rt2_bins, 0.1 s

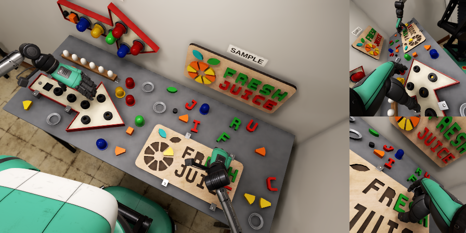R 440 -247 48, 1 1 -100, 100 -1 1, 44, tips 15 6 125, 15 87 126, 7 43 72, -10 41 62, -22 39 57. L 423 346 147, 1 -1 -100, -17 99 -1, 96, tips 15 12 123, 21 -106 124, 4 -106 125, -13 -107 122, -28 -104 102. Base. Camera 158 -150 960, 39 12 -91, 43 -90 7

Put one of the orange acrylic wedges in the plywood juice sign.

0 134 121 130 128 128 116 139 128 129 128 128 128 128 128 128 128 128 128 129 128 128 129 128 128 128 128 128 128 0 128 128 128 128 128 128 128 128 128 128 128 128 128 128 128 128 128 128
